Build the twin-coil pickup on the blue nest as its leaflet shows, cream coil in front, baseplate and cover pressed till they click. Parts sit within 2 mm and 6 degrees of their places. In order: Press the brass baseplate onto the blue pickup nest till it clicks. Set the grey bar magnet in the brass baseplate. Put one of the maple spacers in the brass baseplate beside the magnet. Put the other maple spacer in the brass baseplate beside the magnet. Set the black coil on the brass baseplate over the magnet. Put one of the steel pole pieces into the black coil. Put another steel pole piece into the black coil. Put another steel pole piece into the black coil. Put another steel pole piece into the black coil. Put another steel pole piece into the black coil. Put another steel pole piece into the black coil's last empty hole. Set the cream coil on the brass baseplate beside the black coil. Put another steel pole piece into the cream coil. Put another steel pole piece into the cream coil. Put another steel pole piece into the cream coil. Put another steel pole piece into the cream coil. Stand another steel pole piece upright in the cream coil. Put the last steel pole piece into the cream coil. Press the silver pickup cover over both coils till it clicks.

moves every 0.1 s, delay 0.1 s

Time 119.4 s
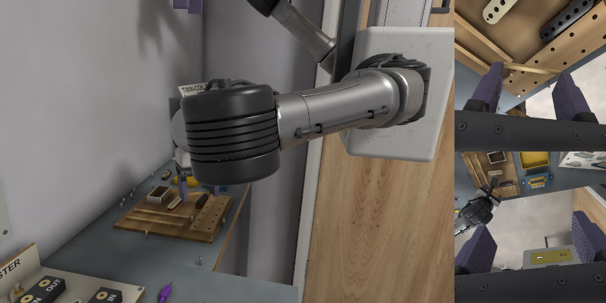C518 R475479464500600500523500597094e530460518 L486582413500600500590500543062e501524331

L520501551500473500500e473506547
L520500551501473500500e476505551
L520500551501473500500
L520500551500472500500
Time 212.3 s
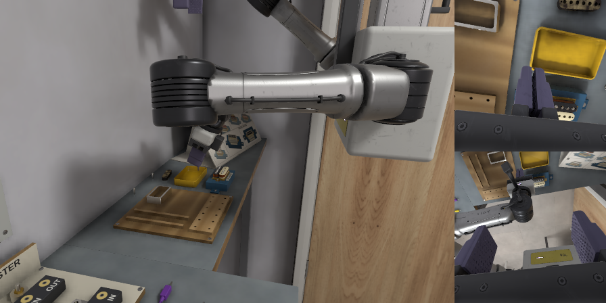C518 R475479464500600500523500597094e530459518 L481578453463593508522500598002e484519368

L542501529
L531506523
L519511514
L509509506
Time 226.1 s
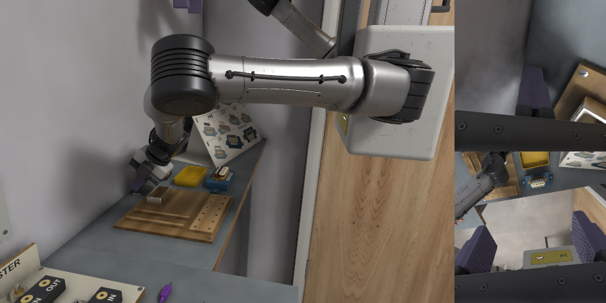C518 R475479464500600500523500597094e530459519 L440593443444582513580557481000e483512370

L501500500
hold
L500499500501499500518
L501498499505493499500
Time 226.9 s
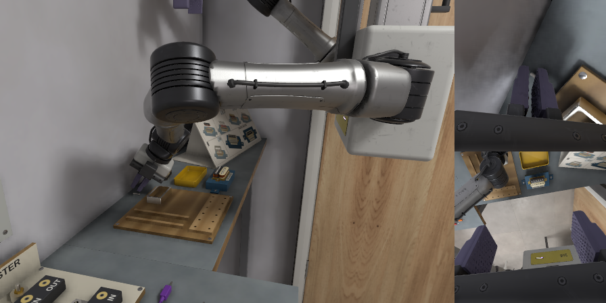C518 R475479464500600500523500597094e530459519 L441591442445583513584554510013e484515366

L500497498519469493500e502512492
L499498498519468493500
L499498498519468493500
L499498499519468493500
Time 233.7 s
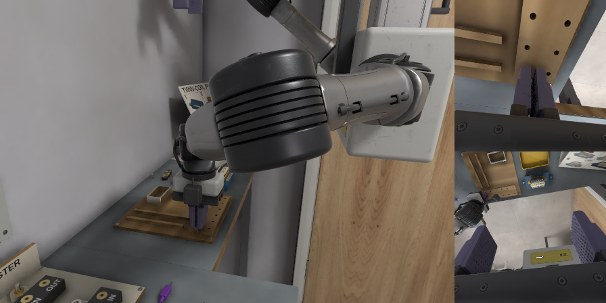C518 R475479464500600500523500597094e530460518 L487591394500600500597500477004e510516321

L501499504
L501499503
hold
L500500500
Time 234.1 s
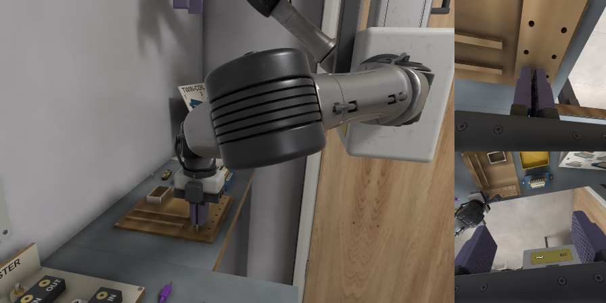C518 R475479464500600500523500597094e530460518 L487591396500600500597500477004e509516322

hold
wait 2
L500502499
L500503499
L500503499
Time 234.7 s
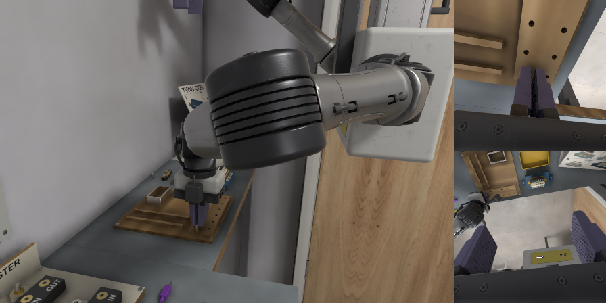C518 R475479464500600500523500597094e530460518 L487591396500600500597500477004e509516322

L500502500499500500510
L500501500500500500508
L500501500500500500500
L500500500
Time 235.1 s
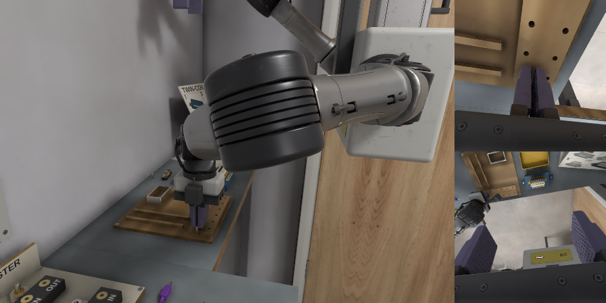C518 R475479464500600500523500597094e530460518 L487592396500600500597500477004e509517322

hold
hold
hold
hold
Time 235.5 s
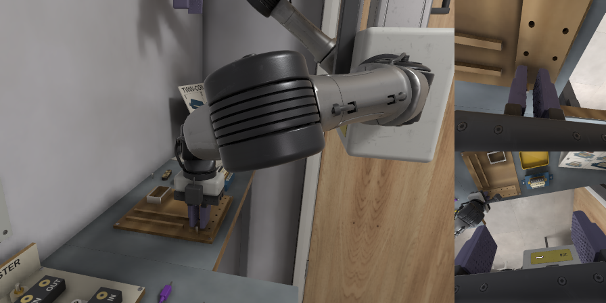C518 R475479464500600500523500597094e530460518 L487592396500600500597500477012e509517322

L499500498
L499500496500500500488
hold
L500501498
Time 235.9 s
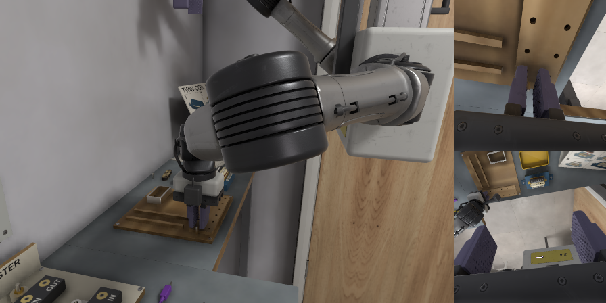C518 R475479464500600500523500597094e530460518 L487592395500600500597500477012e509517322

hold
hold
hold
hold
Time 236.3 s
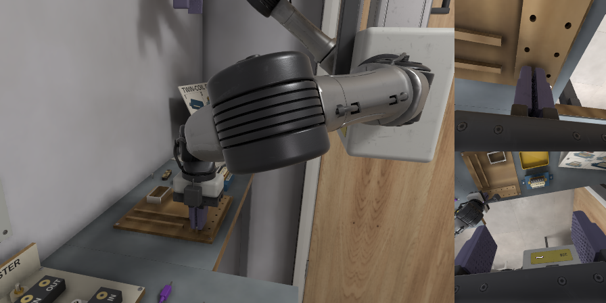C518 R475479464500600500523500597094e530460518 L487592394500600500597500477003e509517322

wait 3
L501486502
L502472507e500486500
L504468522e489484512
L507474539e476486527
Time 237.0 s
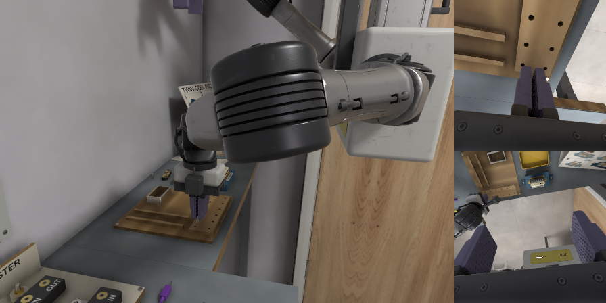C518 R475479464500600500523500597094e530460518 L487585396500600500597500477003e510514321

L510485552e466490543
L512494557e464493550
L512500558e465495556
L513501558
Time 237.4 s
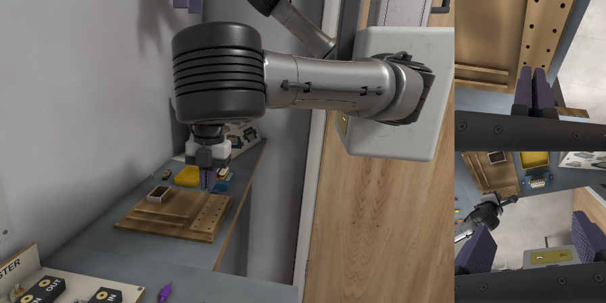C518 R475479464500600500523500597094e530459518 L491579417500600499597500477003e497510337

L512500559
L512501558
L512500557
L513500557e488500562
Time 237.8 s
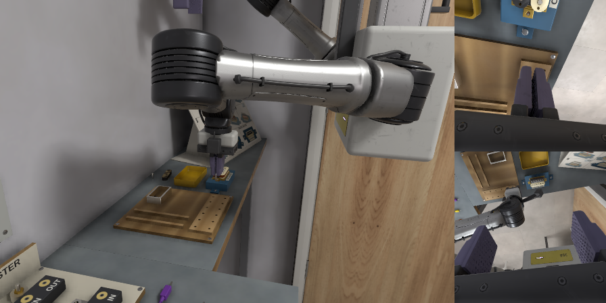C518 R475479464500600500523500597094e530459518 L496580441500600499597500477003e486510361

L512500558
L511501556
L509505543
L506511528
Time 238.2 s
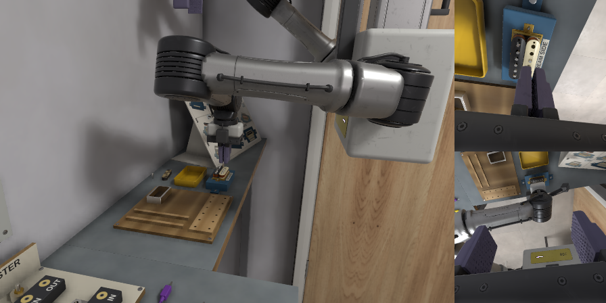C518 R475479464500600500523500597094e530460518 L501580465500600499597500477003e482511386

L503510512
hold
L500500500
hold
hold
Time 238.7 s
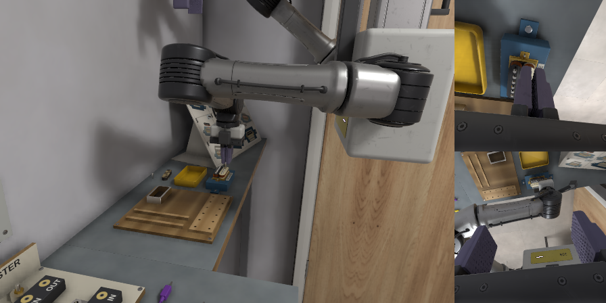C518 R475479464500600500523500597094e530460518 L502583470500600500597500477003e482514394

L500501500
L499503500
L499505500
L500505500500500499500
L500503500
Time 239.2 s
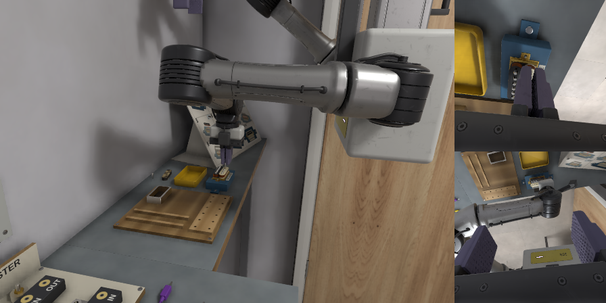C518 R475479464500600500523500597094e530460518 L502584470500600499597500477003e482514394

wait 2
L500500500
hold
L500502500
L500504500500500500510
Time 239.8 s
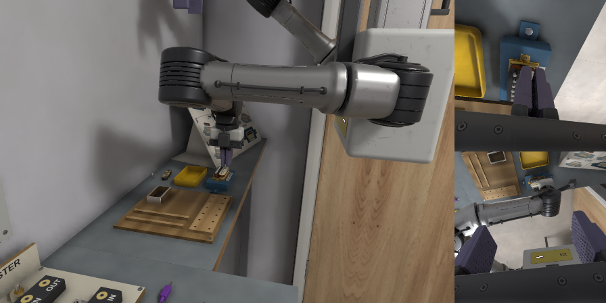C518 R475479464500600500523500597094e530460518 L502585470501600499597499477003e482515394

L500504500
L500502500
L500501500
hold
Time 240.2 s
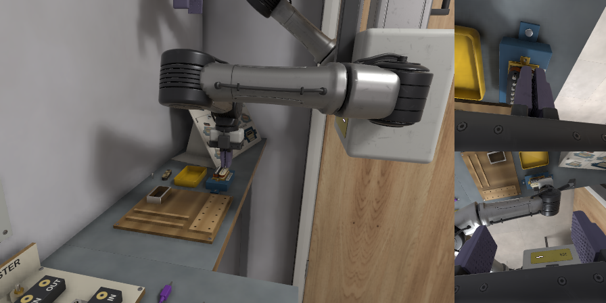C518 R475479464500600500523500597094e530460518 L502586470501600500597499477006e482516394

hold
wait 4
L493495500501495501500
L485490500504489503505
L473491501508480505500e500493486
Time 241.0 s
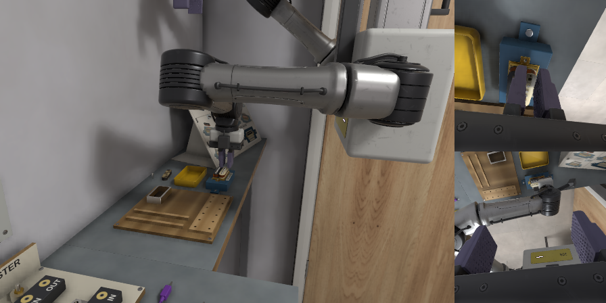C518 R475479464500600500523500597094e530460518 L501586470500600500598500479013e482516394

Re500498501 L464496501510473506500
L458500501511468507500
L457499501512468508500
L458501500512468508500
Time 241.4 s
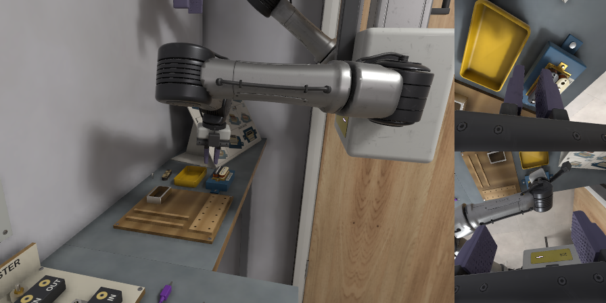C518 R475478464500600500523500597094e530459518 L487583470490599511599508515018e481514387

L458499500513468508500
L457499500512468508500
L457499500512468507500
L458499500512468507500
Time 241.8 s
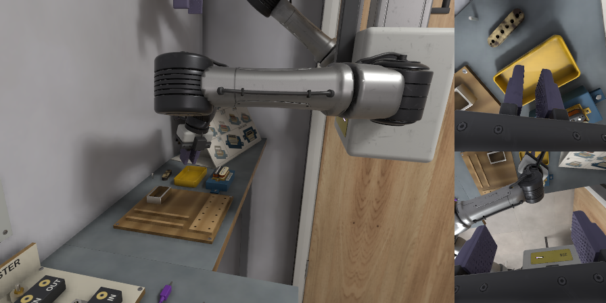C518 R475479464500600500523500597094e530460518 L470583470472594519580512559018e482518382

L458499499512468508500
L458501499512468508500e500509506
L460503499512469508500
L472511499509478506500
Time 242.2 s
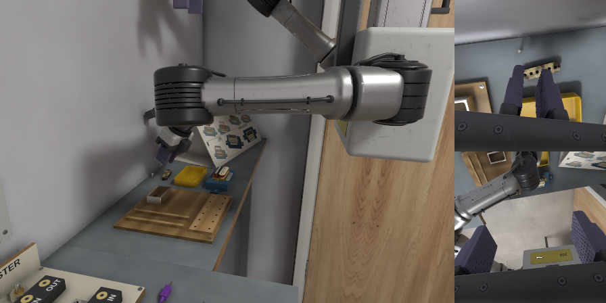C518 R475479464500600500523500597094e530460518 L452583469454587517544506590018e482522383

L485519499505488503500
L495515500501495501500
L499506500
hold
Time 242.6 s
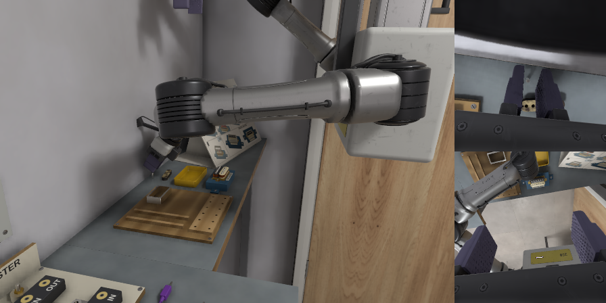C518 R475479464500600500523500597094e530460518 L444588469446583513523500597018e482528385

hold
L500506500
L501511500
L501512500
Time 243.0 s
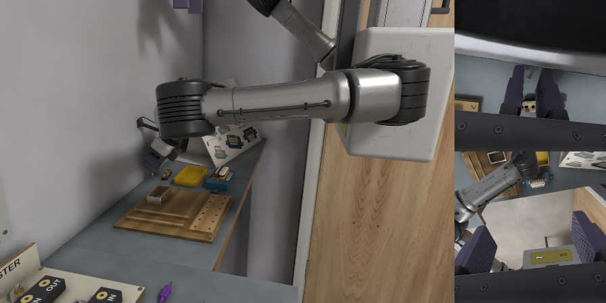C518 R475479464500600500523500597094e530460518 L444589469446583512523500597018e482529386

L500507500
L500504500
hold
hold
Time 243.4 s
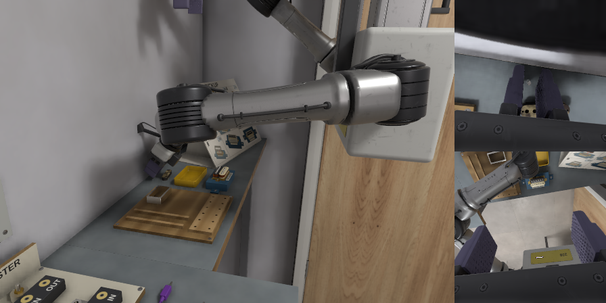C518 R475479464500600500523500597094e530460518 L444593469446583512523500597018e482531386

L500500500500500500482
hold
L500501500
hold
hold
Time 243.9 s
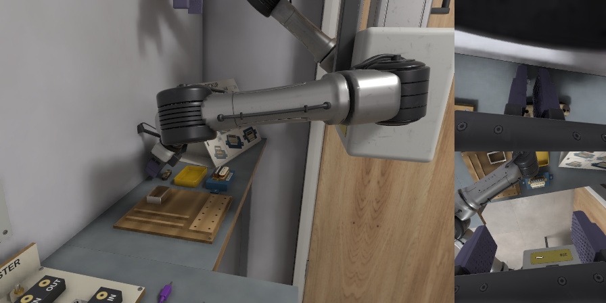C518 R475479464500600500523500597094e530460518 L444593469446583512523500597007e482531386

hold
hold
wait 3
L501488500
L504475500e498483497
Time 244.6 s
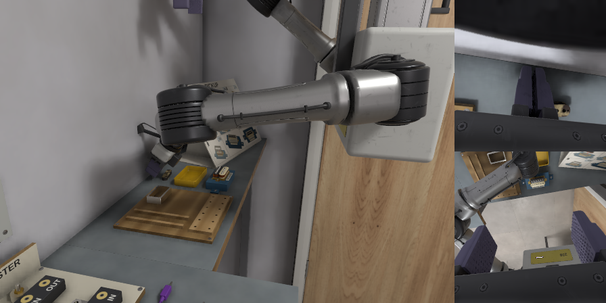C518 R475479464500600500523500597094e530460518 L444593469446583512523500597002e482531386

L515466500e498478493
L529467499e499481493
L543477500e499486496
L550489500
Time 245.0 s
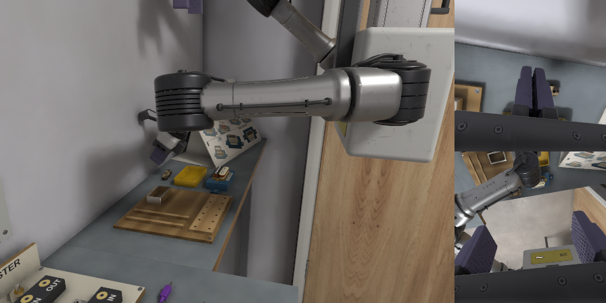C518 R475479464500600500523500597094e530459518 L450581469445583513523500597002e482524384

L554499499
L554499500
L554501500e500504511
L555501500e500503515
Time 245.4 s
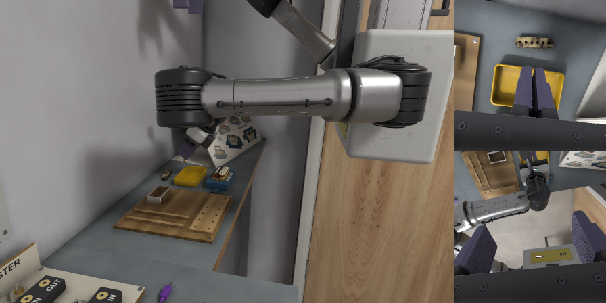C518 R475479464500600500523500597094e530460518 L471578469445583513523500597002e482523384

L555501500e500503519
L552503500e501508522
L539507500e502512519
L525511500e502511514
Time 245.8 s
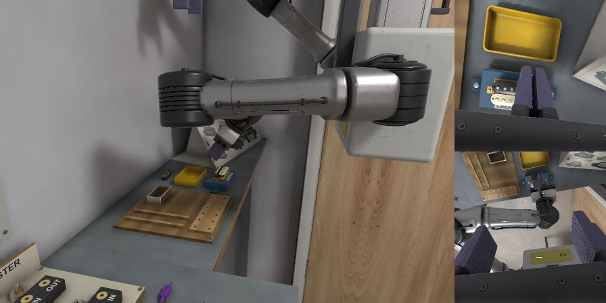C518 R475479464500600500523500597094e530460518 L494579469445583513523500597002e482525392

L511510500
hold
hold
hold
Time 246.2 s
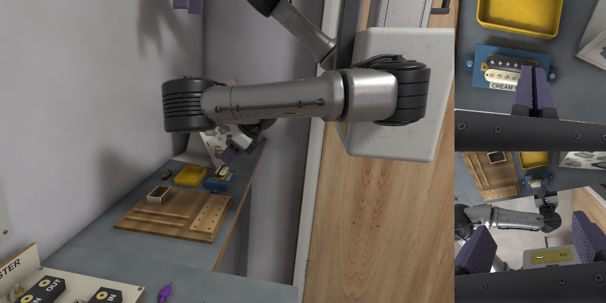C518 R475479464500600500523500597094e530460518 L500582469445583512523500597002e482528396

L500501500
L500503500
L500505500
L500505500
L500504500
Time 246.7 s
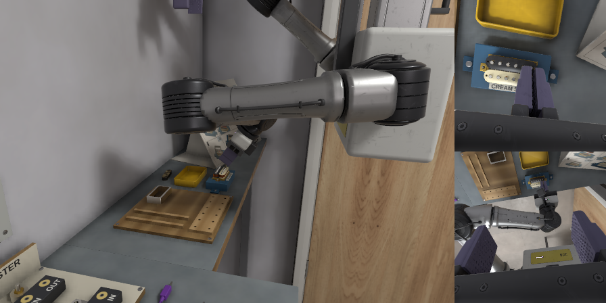C518 R475479464500600500523500597094e530460518 L500583469446583512523500597002e482529396

hold
L500500500
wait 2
L500501500
L500502500500500500510
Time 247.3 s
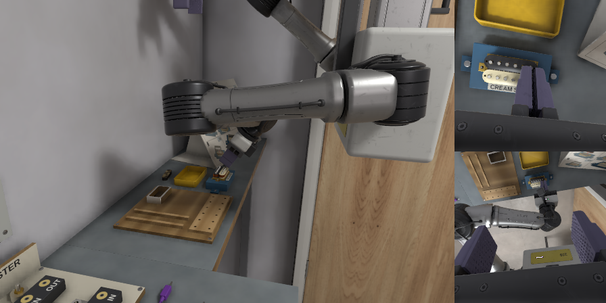C518 R475479464500600500523500597094e530460518 L500584469446583512523500597002e482530396

hold
L500501500
hold
hold
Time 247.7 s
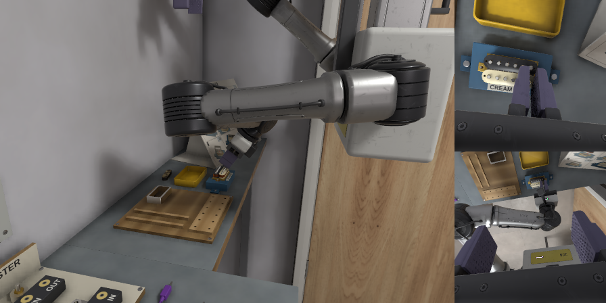C518 R475479464500600500523500597094e530460518 L500584469446583512523500597011e482530396

hold
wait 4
L497491497500500499500
L492483493500500497540
L478486483498500492540
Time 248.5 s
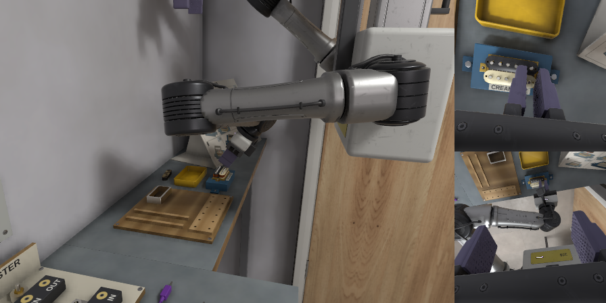C518 R475479464500600500523500597094e530460518 L500582468446583513523500597012e482529395

L467496473497500487540e499487452
L460501467496499485540
L460501466496499485540
L460502467496500484540
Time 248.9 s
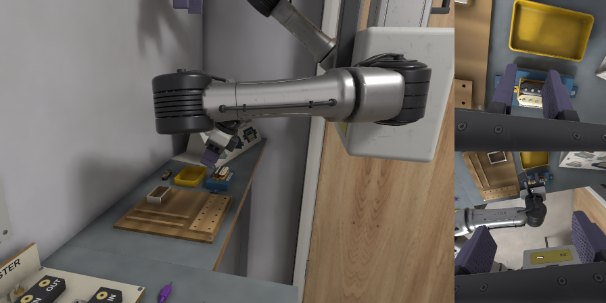C518 R475479464500600500523500597094e530460518 L486580457462592508522500598039e482524378

L460501468497500484540
L460501467496499485532
L461502467496499485500
L462506469496500485500
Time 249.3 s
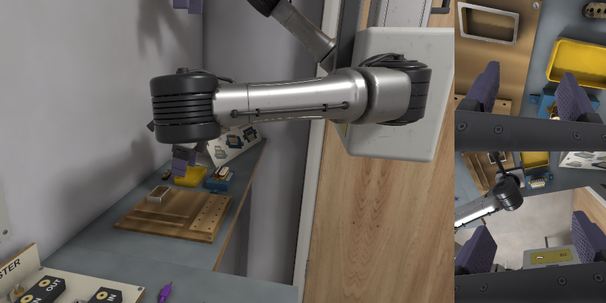C518 R475479464500600500523500597094e530460518 L470581444483599503522500598075e485523363

L465512472497500486500e503502491
L477519480498500491500
L489522490498500496500
L498517497499500499500
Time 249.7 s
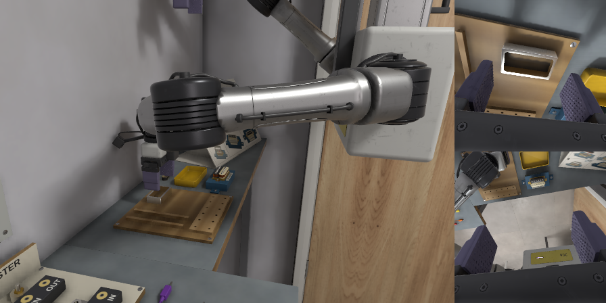C518 R475479464500600500523500597094e530459518 L458586433500600500522500598084e487524358

hold
hold
L499499500
L500500501
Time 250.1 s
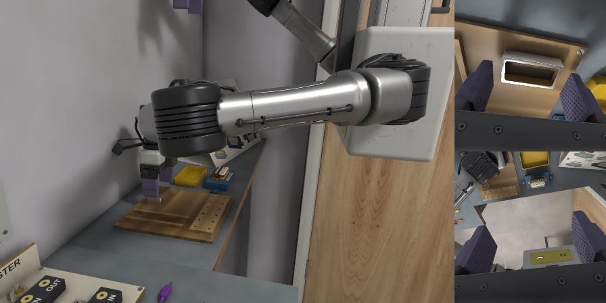C518 R475479464500600500523500597094e530459518 L458589433501600500521500598084e487526359

L500505501
L500509500
L500510499
L500508500
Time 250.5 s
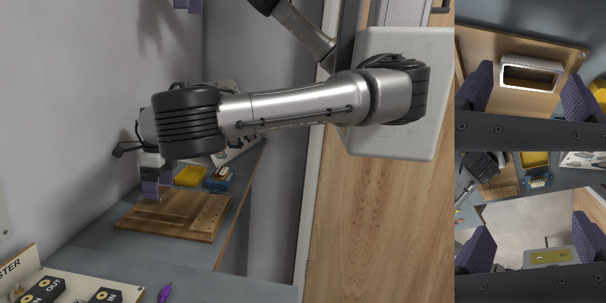C518 R475479464500600500523500597094e530459518 L458591433501600500521500598084e487527359

hold
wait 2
L500500500500500500460
L500501500500500500460
L500501500500500500460
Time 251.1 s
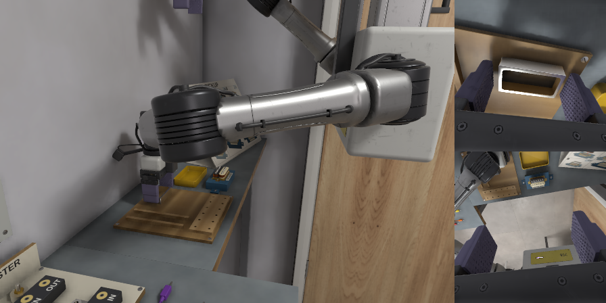C518 R475479464500600500523500597094e530459518 L458593433500600500521500598084e487528359

hold
L500500500500500500460
L500500500500500500460
L500500500500500500490
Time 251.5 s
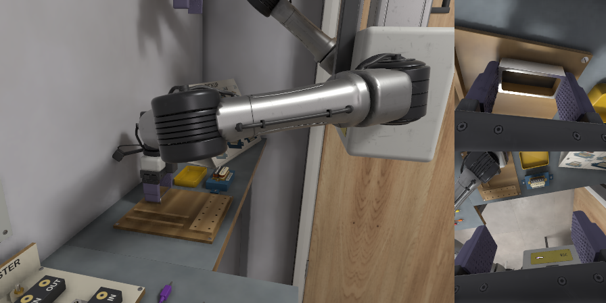C518 R475479464500600500523500597094e530459518 L458593433500600500522500598070e487529359

L500500500500500500490
L500500500500500500490
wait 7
L502487501
L505473503
L516467512
L528471522e496485509
